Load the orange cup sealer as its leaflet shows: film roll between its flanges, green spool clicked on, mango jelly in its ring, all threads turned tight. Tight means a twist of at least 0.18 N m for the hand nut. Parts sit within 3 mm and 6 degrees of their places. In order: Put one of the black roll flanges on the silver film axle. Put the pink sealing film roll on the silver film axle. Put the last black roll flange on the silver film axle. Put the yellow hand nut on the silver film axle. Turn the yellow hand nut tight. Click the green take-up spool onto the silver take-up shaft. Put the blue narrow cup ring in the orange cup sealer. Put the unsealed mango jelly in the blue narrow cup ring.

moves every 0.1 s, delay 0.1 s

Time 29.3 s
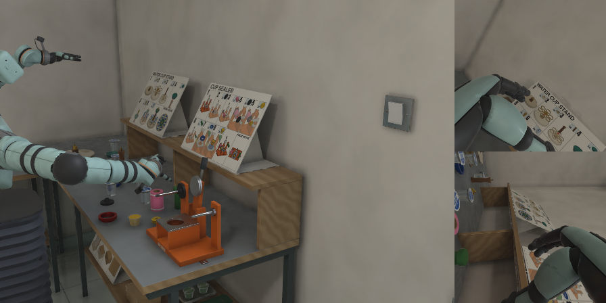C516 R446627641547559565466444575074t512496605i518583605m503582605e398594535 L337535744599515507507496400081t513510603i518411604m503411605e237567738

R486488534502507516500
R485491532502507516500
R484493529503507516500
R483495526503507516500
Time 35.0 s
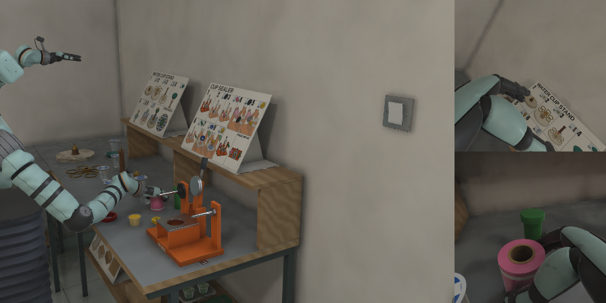C516 R432671675504568573600500495053t513506605i518572605m503570605e384648573 L337535744599514507507496400081t513510603i518411604m503411605e237567738

Rt500504500i500496500m500495500
Rt500504500i500496500m500500499
Rt500499500i500499500m500501500
Rt501510500i500495500m500496500
Rt501521498i500488499m500492499
Rt502529495i500482497m500490498
Rm500490498
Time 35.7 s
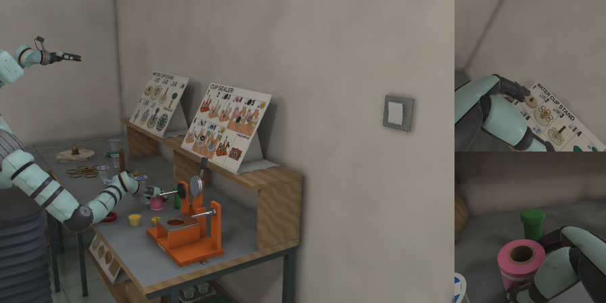C516 R432671675504568573600500495046t513509605i518568605m503568605e384648573 L337535744599515507507496400081t513510603i518411604m503411605e237567738

Rt502528494i499482497m500489498
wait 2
R499495499
R499491499
R499484499e506494500
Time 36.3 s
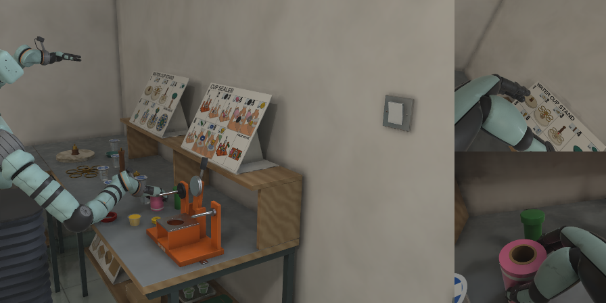C516 R432669675504568573600500495046t513509605i518568605m503568605e385648573 L337535744599515507507496400081t513510603i518411604m503411605e237567738

R499477497500500499500e508492498
R496475493499498496500
R494476488498495494500
R491481482497492491500
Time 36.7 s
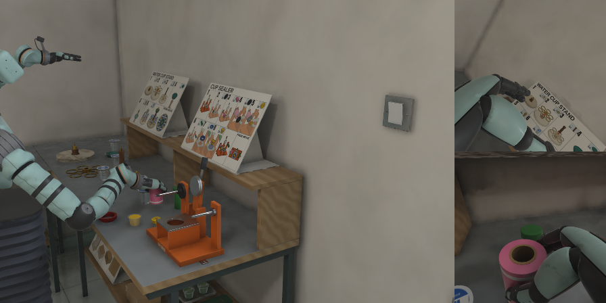C516 R430659671505570572600493500046t513509605i518568605m503568605e387645570 L337535744599514507507496400081t513510603i518411604m503411605e237568738

R489486477496490488500
R487489475495489487500
R486490474495489486500e501486465
R486490474496489486500
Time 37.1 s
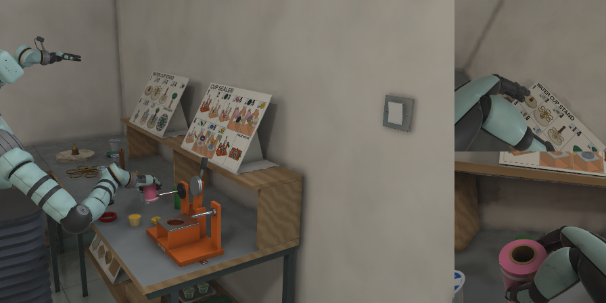C516 R425655662508573568596475515046t513509605i518568605m503568605e388641555 L337535744599514507507496400081t513510603i518411604m503411605e237567738

R486490474495488487500
R486490474495488487500
R487490474495488486500t500528494m501489498
R488491474495489486500
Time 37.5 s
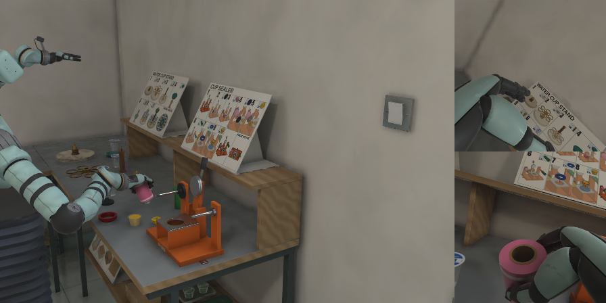C516 R420652650512575565584458533046t513509605i518568605m503568605e387633540 L337535744599514507507496400081t513510603i518411604m503411605e237567738

R488491475496489486500
R489491476496488487500
R490492476495488487500e494472473
R491493477495489486500e493473476
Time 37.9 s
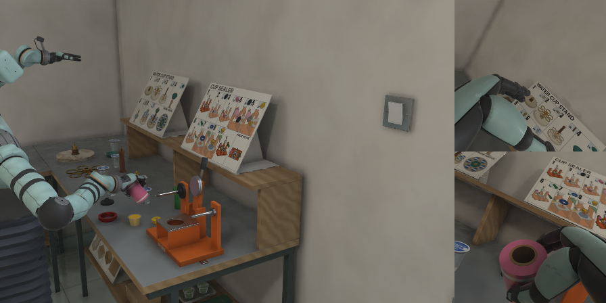C516 R416648639517576562567444550046t511509605i518568605m503568606e384622527 L337535744599514507507496400081t513510603i518411604m503411605e237567738

R493494478495489486500e491477479
R494494479495488486500
R495495479495489486500
R497496480495489487500t503528494m501488497
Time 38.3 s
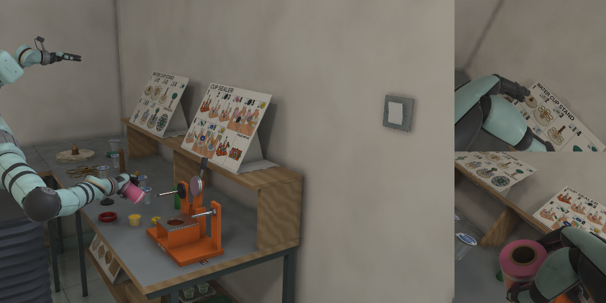C516 R414646630524576560543436564046t511509605i518568605m503568606e380613517 L337535744599514507507496400081t513510603i518411604m503411605e237567738

R498496481496489487500
R500497482496489486500
R501498483495489486500
R502499483495489487500
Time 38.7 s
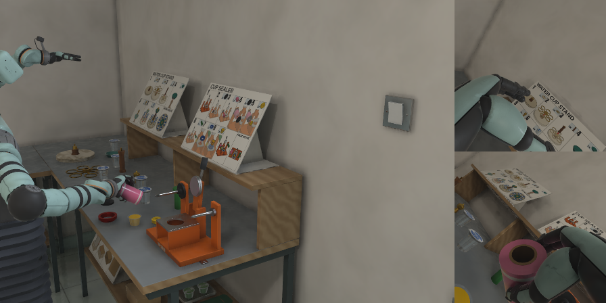C516 R414645622530575560517434573046t513509605i518568605m504568605e373611512 L337535744599514507507497400081t513510603i518411604m503411605e237567738

R502499484495489487500
R503499484496489486500
R504499484496489486500
R504500485495489487500
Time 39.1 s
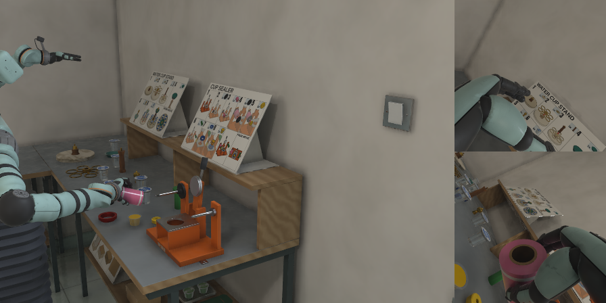C516 R416646615535571561490438578046t513509605i518568605m504568605e368614509 L337535744599515507507496400081t513510603i518411604m503411605e237567738

R504500485495489487500
R504499485495490486500
R504499485495490486500
R505499487496490488500
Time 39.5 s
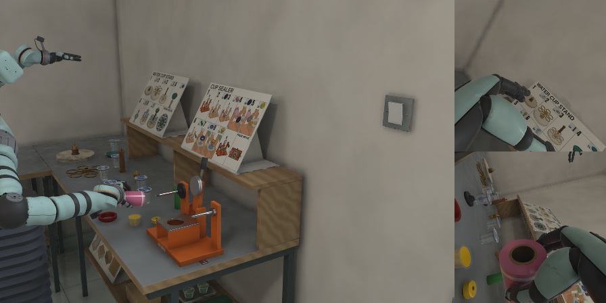C516 R419646608540568562465449579046t513509605i518568605m504568605e366615508 L337535744599515507507497400081t513510603i518411604m503411605e237567738

R507498491497492490500
R510498498497495493500
R512498503498497496500
R511499505
